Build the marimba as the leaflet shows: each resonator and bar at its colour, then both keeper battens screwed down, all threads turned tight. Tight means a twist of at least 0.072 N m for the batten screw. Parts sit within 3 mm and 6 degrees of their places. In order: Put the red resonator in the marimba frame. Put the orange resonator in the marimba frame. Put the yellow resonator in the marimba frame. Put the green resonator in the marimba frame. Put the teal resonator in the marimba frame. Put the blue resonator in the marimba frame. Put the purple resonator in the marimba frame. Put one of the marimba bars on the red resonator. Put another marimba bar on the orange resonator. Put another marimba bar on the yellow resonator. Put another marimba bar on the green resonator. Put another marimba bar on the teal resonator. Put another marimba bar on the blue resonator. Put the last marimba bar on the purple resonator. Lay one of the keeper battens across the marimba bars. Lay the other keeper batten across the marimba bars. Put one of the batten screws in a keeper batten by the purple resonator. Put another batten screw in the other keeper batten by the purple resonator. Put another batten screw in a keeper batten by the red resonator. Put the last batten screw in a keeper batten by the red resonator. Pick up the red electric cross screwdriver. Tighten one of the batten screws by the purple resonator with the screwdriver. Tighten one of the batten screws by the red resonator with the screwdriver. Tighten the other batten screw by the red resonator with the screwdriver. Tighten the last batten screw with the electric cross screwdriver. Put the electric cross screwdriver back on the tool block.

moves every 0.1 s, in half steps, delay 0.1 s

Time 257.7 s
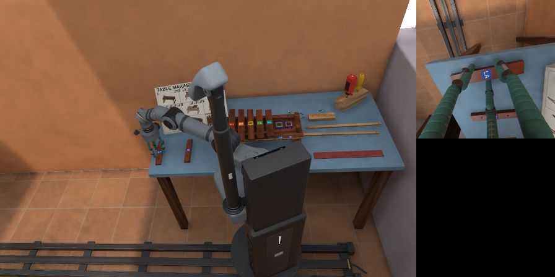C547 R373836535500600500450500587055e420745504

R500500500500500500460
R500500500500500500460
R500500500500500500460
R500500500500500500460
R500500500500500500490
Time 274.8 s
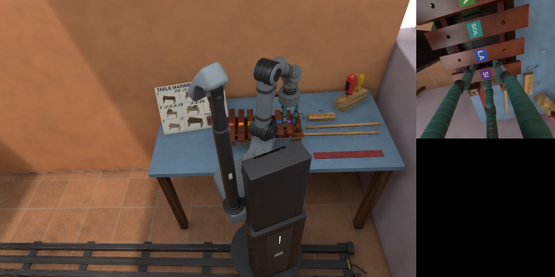C547 R561790524499600500457500590048e529683488

hold
hold
R500492500
R500474500
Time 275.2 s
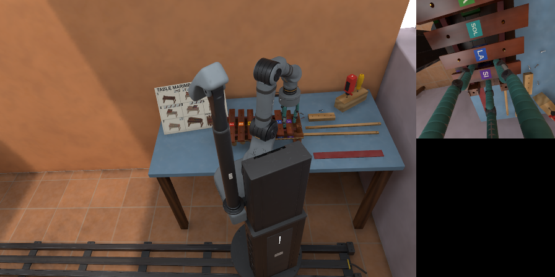C547 R561790524499600500457500590054e529683487

R500454500
R501440499
R501442499
R501456501
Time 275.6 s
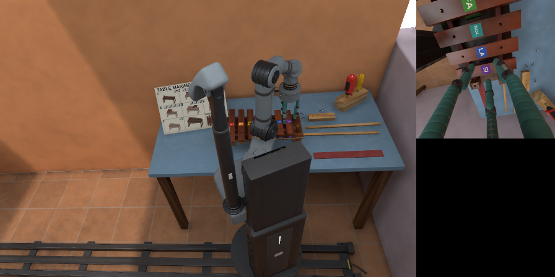C547 R561780524500600500457500590055e526683482

R501474501
hold
hold
hold
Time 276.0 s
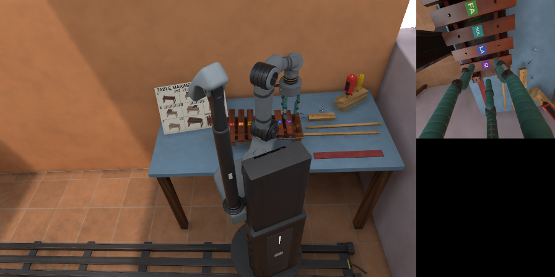C547 R561775524499600500457500590055e525683482

B499497498
B496489491
B491478479
B486466468
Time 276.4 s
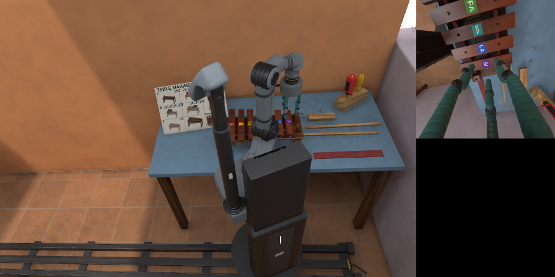C547 R565775523500600500459500591055e532683481

B483456459
B481447452
B482442447
B483438444
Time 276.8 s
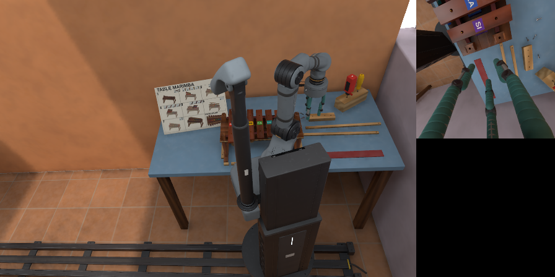C547 R599775515499600500471500596055e562683478

B486439445
B490442448
B492447453
B495455461
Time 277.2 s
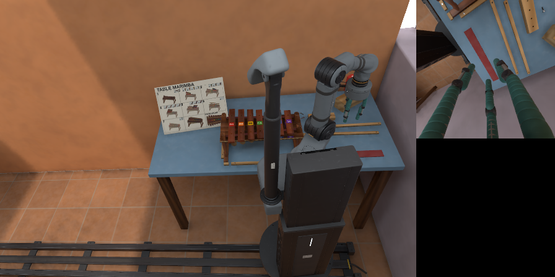C547 R639775503499600500487500599055e596683473

B498466470
R496498501 B499479480
B500491491
hold
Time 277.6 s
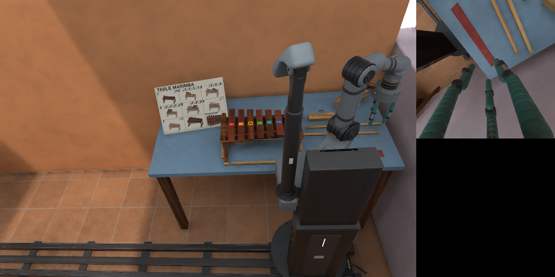C547 R658775496499600500495500600055e609683470

hold
hold
hold
hold
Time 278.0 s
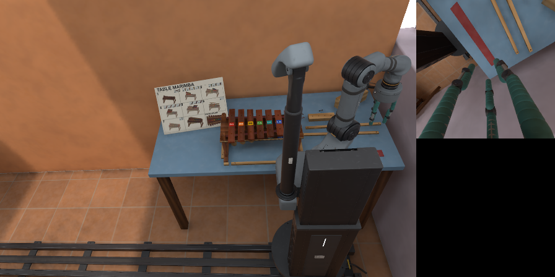C547 R657775496499600500495500600055e608683470

hold
hold
R498506507500492500479
R499514517500482503500
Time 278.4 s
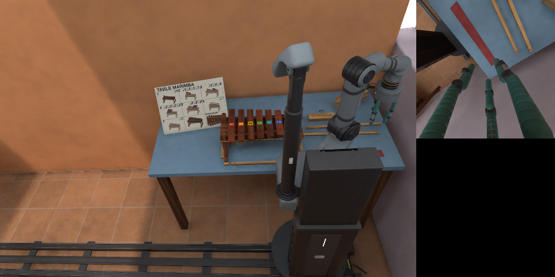C547 R658775496499600500493500600054e609683471

R496526531500468503500
R494538544500456503500
R490550556498442504500
R486560565500430506500
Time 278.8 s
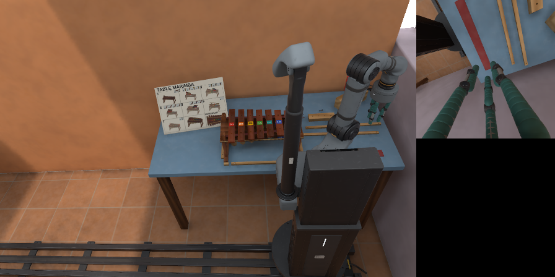C547 R657783505496600498461500592034e616683477

R486566573501424504500
R486568573503420503500
R482570574504420502500
R482572574507420502500
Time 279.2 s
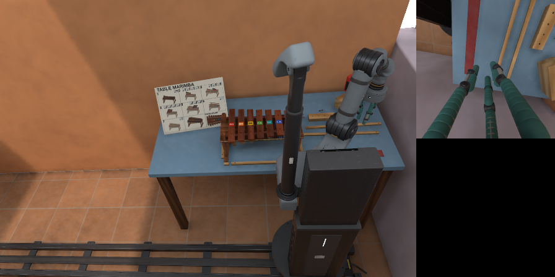C547 R654798521495600495417498556034e625688492

R482572574508418500500
R482572572507420499500
R481568570506424497500
R482564566507430496500
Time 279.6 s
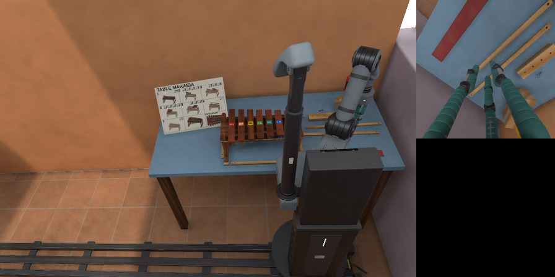C547 R650814536497600496400497499034e630697508

R484558556509438497500
R487550548507448499500
R490546534506462497500
R494544522504474499500
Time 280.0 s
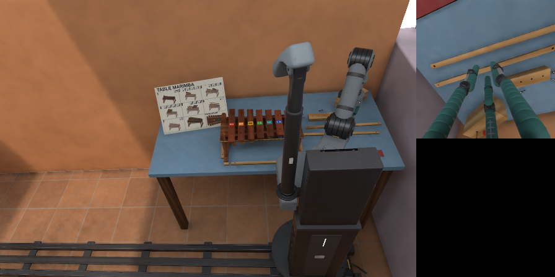C547 R648826547500600498408499461034e630705518

R495540513503486500500
R501530504
R500516500
hold
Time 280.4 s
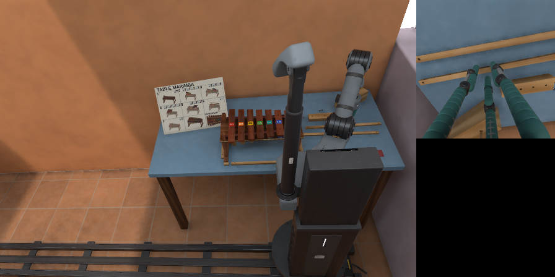C547 R647832548499600499410499456034e632709522

hold
hold
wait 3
R501508501
R500518503
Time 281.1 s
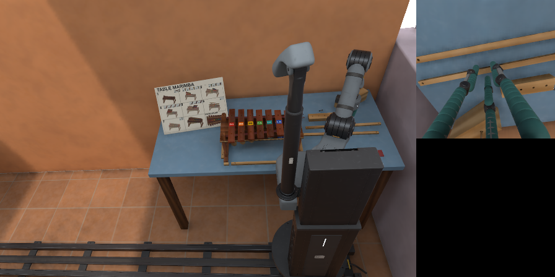C547 R647832548500600500410499456034e632709522

R499522501
R500518500
R500510500
R500504500
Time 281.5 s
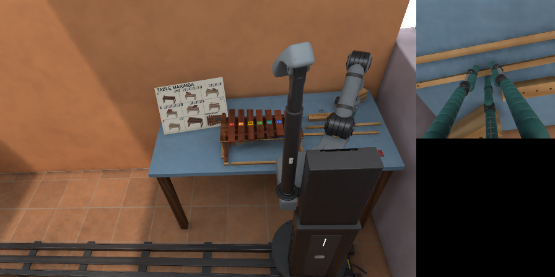C547 R647837548499600499410499456034e633712524

hold
hold
R500500500499500499466
hold
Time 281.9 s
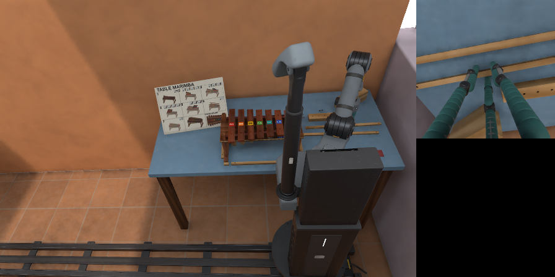C547 R647837548500600499410500456032e632712524

hold
hold
hold
hold
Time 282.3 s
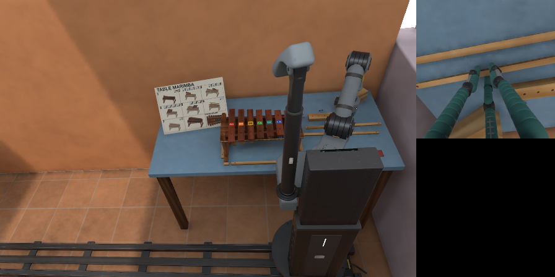C547 R647837549500600499410500456025e632712524

hold
hold
R500496500
R496478501
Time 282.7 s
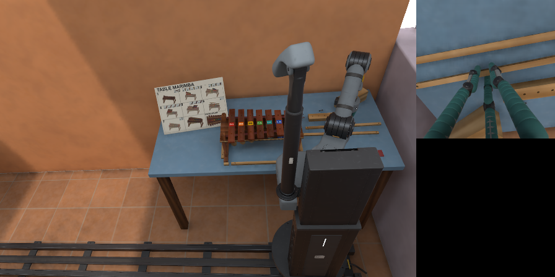C547 R647837549500600499410500456024e632712524

R486460502
R450446508497500500500
R413440515493502501500
R389438519491502503500
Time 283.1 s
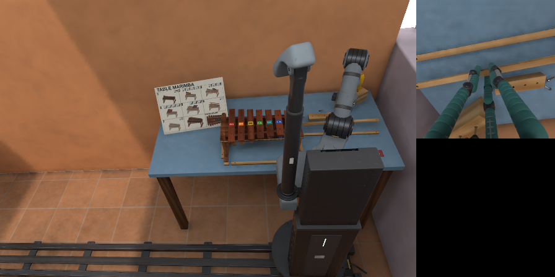C547 R637826551500600497410499456024e623704521

R382436517491502503500
R382434514493502501500
R381432513
R379432511497502500500
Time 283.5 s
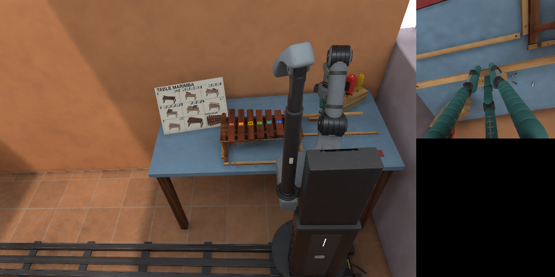C547 R612811555499600494409497458024e604696519

R379434511499502499500
R381434510501502499500
R381434507504500499500
R381432502506500500500
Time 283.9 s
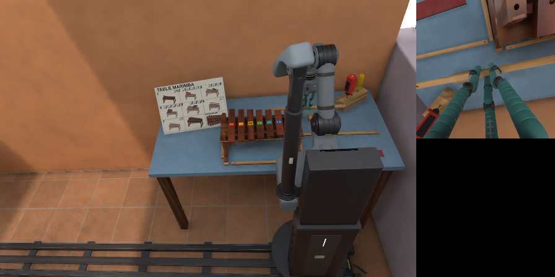C547 R587797558501600495409499459024e588691512

R378434496506502500500
R379440487506502500500
R379446479504502502500
R378454466504502502500
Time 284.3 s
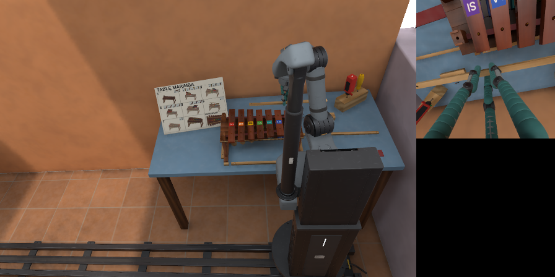C547 R561783556501600500408501460024e575687504

R378464455503502503500
R383478445500502503500
R393490441499504501500
R415504448
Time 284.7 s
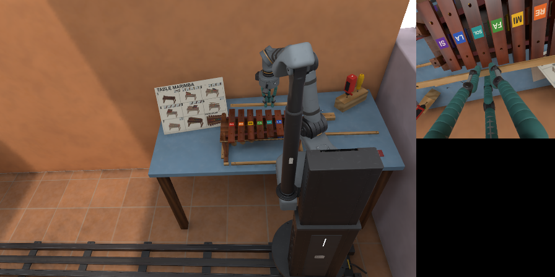C547 R535778545501600501407501462024e563686497

R441516460499502501500
R470526476497500503500
R492530494
R501520501
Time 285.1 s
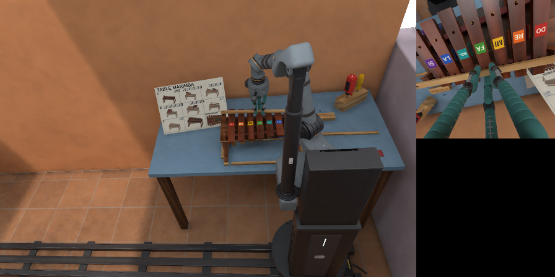C547 R527783540500600500407500463024e558687496

R501506501
hold
hold
hold
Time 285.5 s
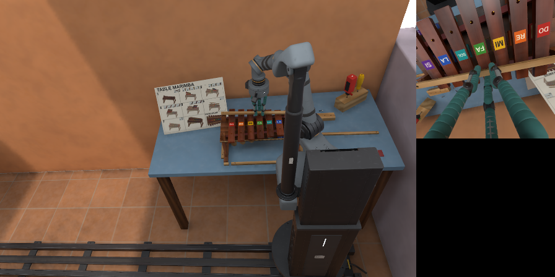C547 R527784540500600500407500463024e558687496

hold
hold
R501504501
R501510501499500499500
R501512501
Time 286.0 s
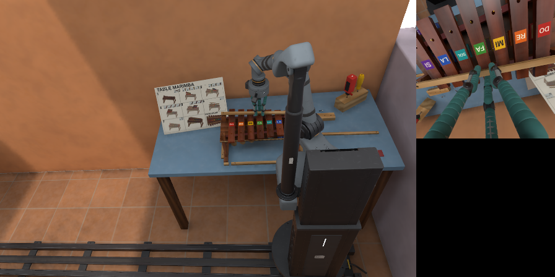C547 R527785540500600499407500463024e558687497

R499510501
R500508500
hold
hold
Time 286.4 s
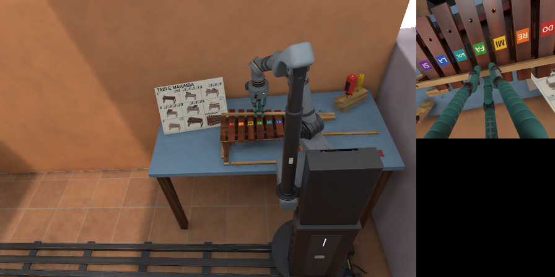C547 R527786540501600499407500463024e557687498

hold
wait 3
R500502500499500501510
hold
hold
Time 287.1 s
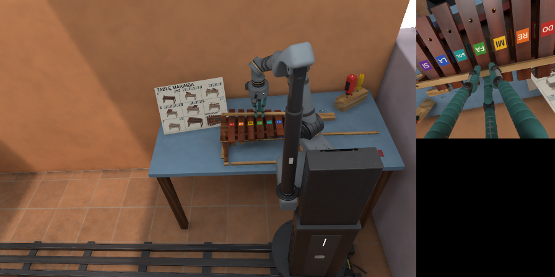C547 R527786540500600499407500463029e558687498

hold
hold
hold
R500494500
R500484500
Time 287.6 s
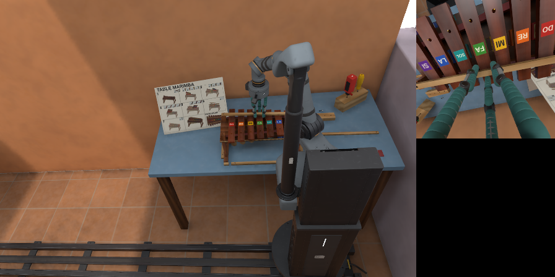C547 R527786540500600499407499463035e558687498

R506476503501506499500
R517472512501514499500
R533474527501528501500
R557480540503546503500
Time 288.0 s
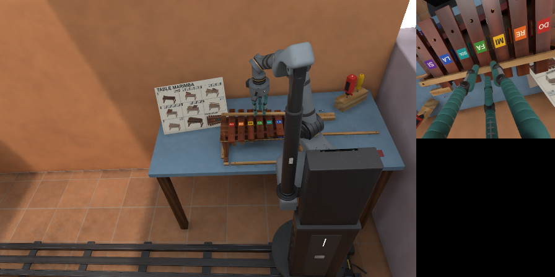C547 R529781542500600500405500470035e561686497

R578488551504562502500
R593496556504574502500
R603508554504580502500
R609522549504584502500
